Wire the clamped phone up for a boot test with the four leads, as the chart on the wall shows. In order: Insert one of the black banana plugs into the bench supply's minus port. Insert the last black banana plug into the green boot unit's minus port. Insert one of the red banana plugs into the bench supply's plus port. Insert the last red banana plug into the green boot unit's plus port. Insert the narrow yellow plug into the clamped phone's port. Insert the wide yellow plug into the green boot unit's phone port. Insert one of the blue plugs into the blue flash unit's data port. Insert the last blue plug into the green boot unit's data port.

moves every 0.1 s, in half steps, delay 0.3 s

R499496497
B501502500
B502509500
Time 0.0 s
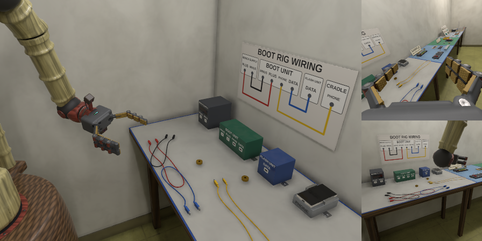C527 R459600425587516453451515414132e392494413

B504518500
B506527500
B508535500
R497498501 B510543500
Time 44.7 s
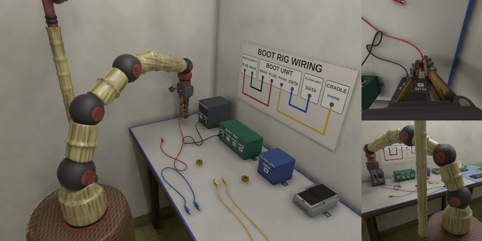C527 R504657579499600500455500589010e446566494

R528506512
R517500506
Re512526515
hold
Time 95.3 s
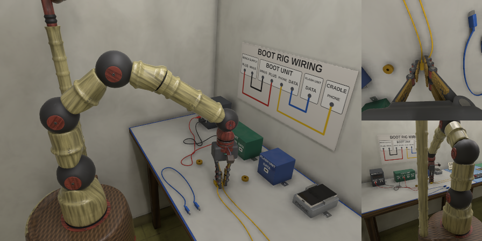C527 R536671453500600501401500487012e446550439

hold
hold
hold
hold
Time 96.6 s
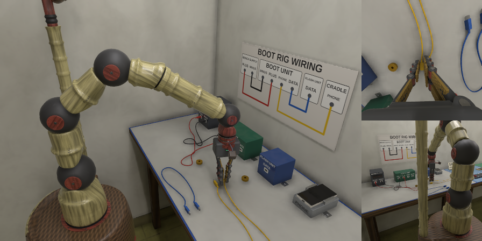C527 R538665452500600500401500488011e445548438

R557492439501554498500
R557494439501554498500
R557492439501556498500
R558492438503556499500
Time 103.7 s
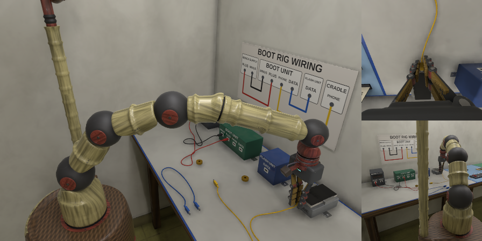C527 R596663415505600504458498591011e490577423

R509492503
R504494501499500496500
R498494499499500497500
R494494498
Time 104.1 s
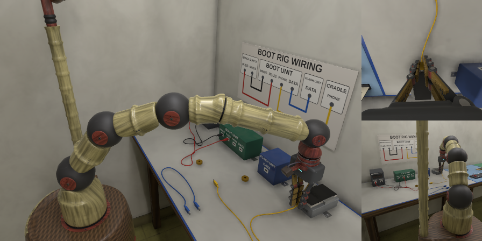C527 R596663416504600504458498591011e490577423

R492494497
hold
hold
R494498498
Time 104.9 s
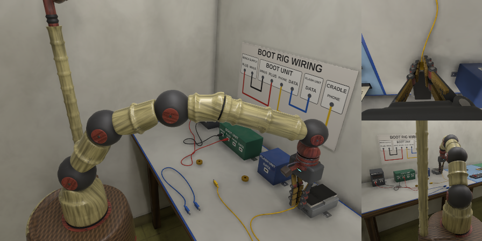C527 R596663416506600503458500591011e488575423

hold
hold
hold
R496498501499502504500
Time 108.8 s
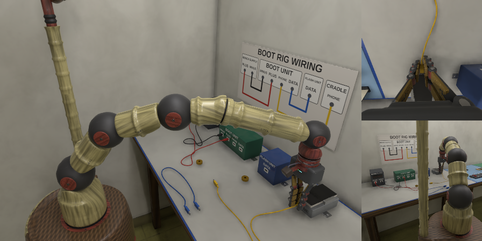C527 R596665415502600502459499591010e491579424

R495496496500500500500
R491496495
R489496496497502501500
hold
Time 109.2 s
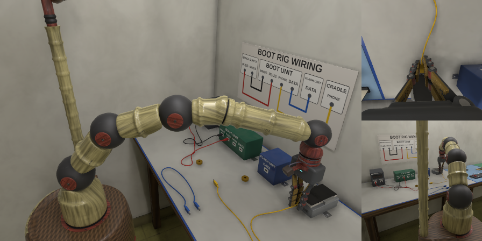C527 R596664415500600501459499591010e492579424

hold
R494496498501500498500
R498496499
R502494501501500498500
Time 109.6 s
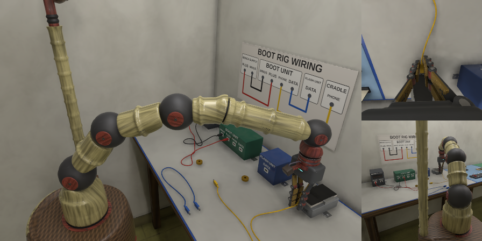C527 R596664416500600500460500592010e491578424

R506494502501500496500
R509494503
R513494505
R513492505500500500500
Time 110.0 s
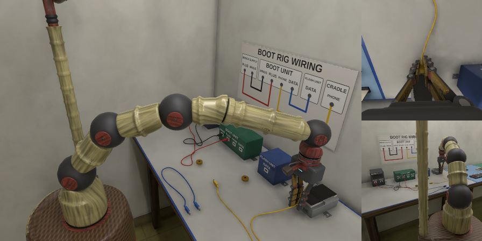C527 R596664415501600501460499591010e491579424

R513492505499500502500
hold
R513494505499502496500
R513496505501502490500
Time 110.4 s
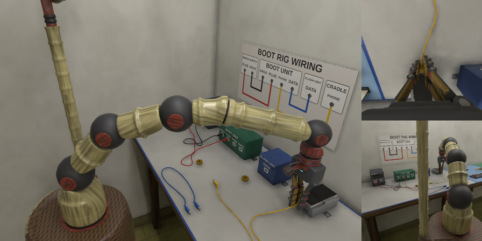C527 R596664415499600501459499591010e492580424

R513496505505502485500
hold
hold
R513492506501502496500
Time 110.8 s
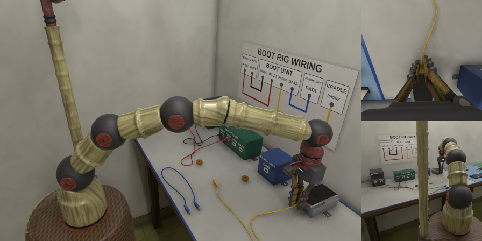C527 R596664415500600501459499591010e493581424

R513492506498502499500
hold
R511494504
R504496501501502498500
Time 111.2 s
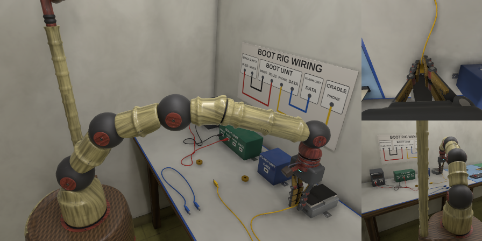C527 R596664415501600502459499591010e492579424

R496496499500502500500
R492496497497502501500
R491496497
R489498496500500500500
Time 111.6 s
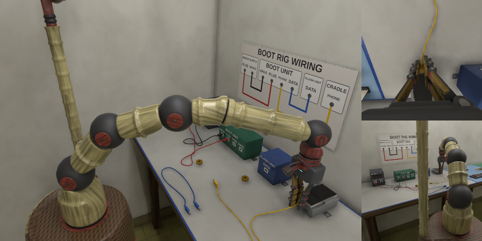C527 R596664415500600501459499591010e492580424

hold
hold
R494496498500500500500
R498496499
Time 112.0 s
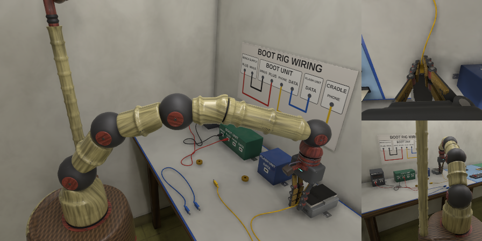C527 R596664415501600501460499591010e491578424

R504494501501500498500
R508494503501500496500
R511494504
R515494505
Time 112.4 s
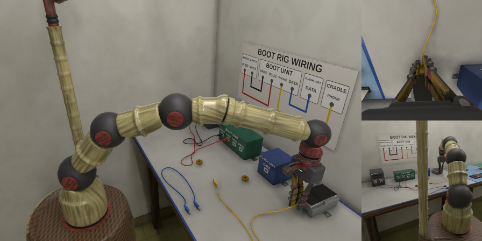C527 R596664415500600501460499591010e491578424

R515492505501500498500
R515492505498502499500
R515492505498502499500
R515494505
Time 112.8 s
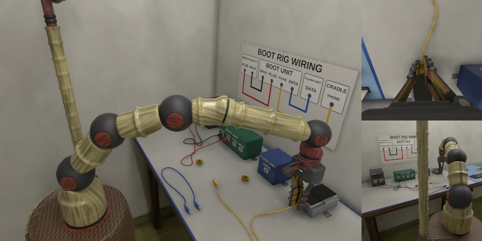C527 R596664415500600501459499591010e492580424

R515494505504500489500
R515496505506500483500
hold
R514492507503502492500
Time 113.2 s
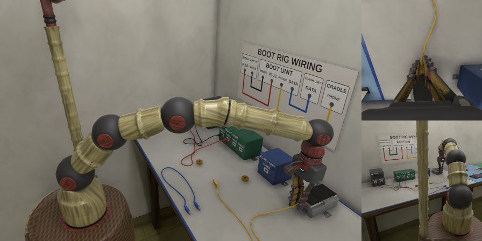C527 R596664415499600501459499591010e493581424

R514492507501502498500
R514492507500502500500
hold
hold
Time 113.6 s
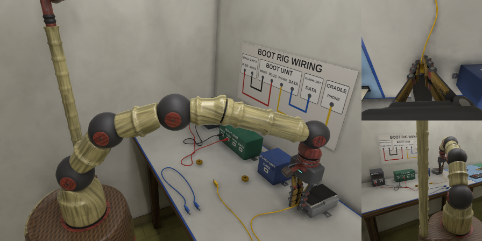C527 R596665415503600502459499591010e491579424

R506494502499502497500
R496496499497502501500
R492496497
R489498496
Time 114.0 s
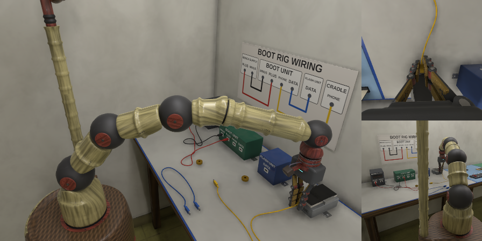C527 R596664415500600501459499591010e492580424

hold
hold
R496496499
R502496501
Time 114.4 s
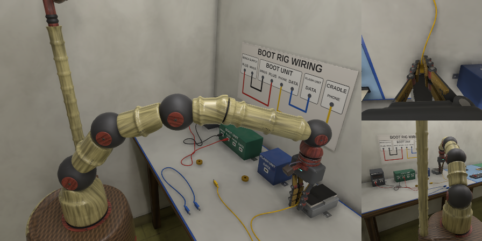C527 R596664416500600501460499591010e491578424

R506496502
R506498502
R502498501
R500498500
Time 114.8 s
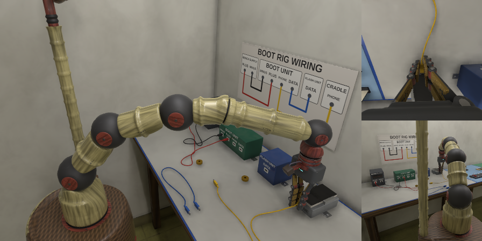C527 R596664416499600501460499592010e492579424

hold
hold
R498498499500500500516
hold
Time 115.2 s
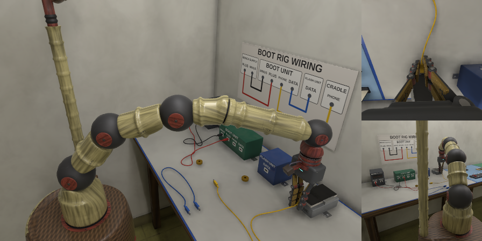C527 R596664416499600501460499592010e492579424

hold
hold
hold
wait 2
R496494499
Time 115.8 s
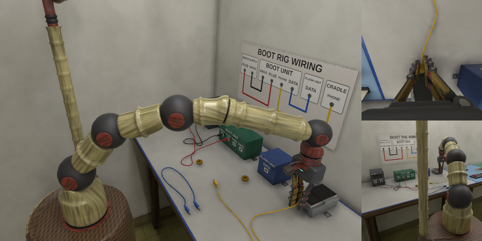C527 R596665416499600501460499592017e492580424

hold
hold
hold
R494488498
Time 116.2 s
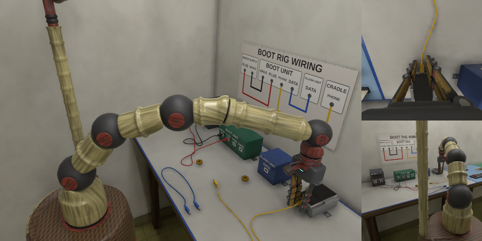C527 R596664415499600501460499592026e492579424

R489476496500500500491
R475460498500496500500
R459452503501488503500
R443458518502474505500
R431472535505460510500
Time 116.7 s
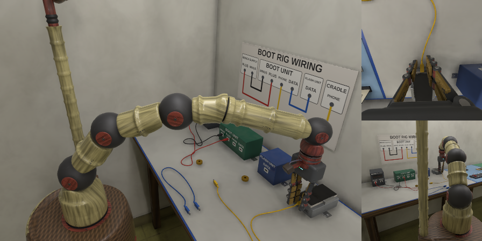C527 R595662415499600501460499591026e491578424

R425488552505450515500
R426496561507444515500
R425498563507442515500
R423498562507440517500
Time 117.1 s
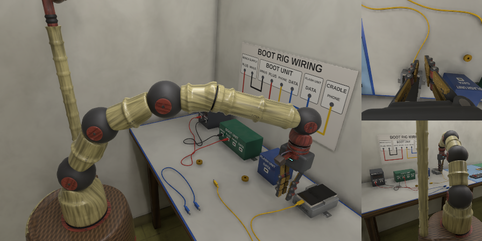C527 R581655421494600502438494578017e482567427

R423496564507440517500
R423498564507440515500
R423500562507442515500
R423498562507442515500
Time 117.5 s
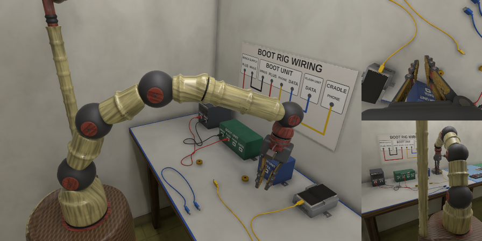C527 R568655433484599502415485550017e477563431

R423498562507442517500
R423498562507442517500
R426502559505446515500
R430506554506452513500
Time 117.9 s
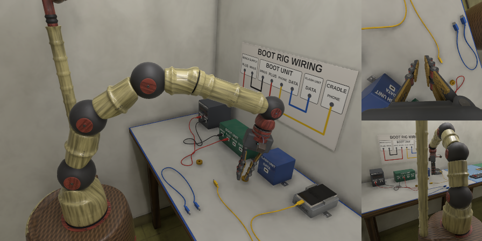C527 R550655448472596496404473506017e469558439

R442516544505464510500
R458524530504478506500
R475524517
R489514507502498501500
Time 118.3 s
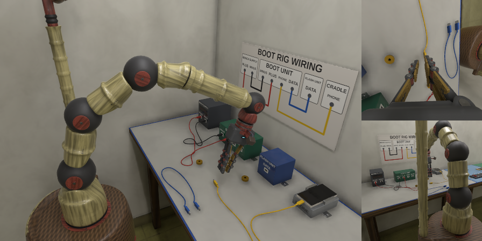C527 R537657459467594489410465473017e463555445

R496504501
R498500499
hold
hold
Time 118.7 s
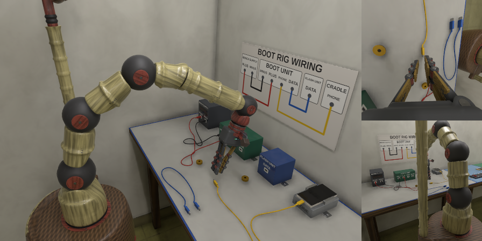C527 R534661462466593488412464469017e463555447

R500500487499500502500
R504504476499500504500
R509510461498500506500
R509514455498500506500
R504518459498500506500
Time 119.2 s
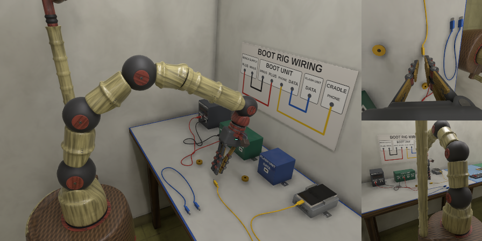C527 R534662461466593488412464469017e463556446

R498518474
R494514487
R492510493
Re504520501
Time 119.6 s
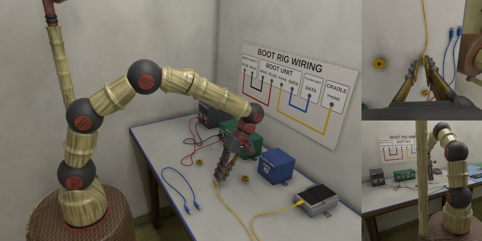C527 R536665453461591487414459469017e468559444

hold
hold
hold
R499500497
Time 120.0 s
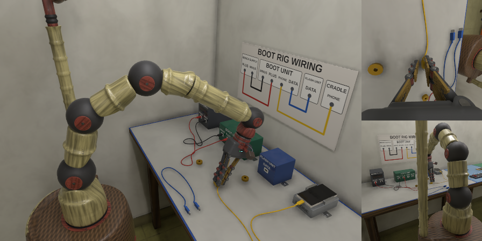C527 R535668452461591487414459469017e468560444

R498500495500502500500
R498504495
R497504497
R498504499
R496502499
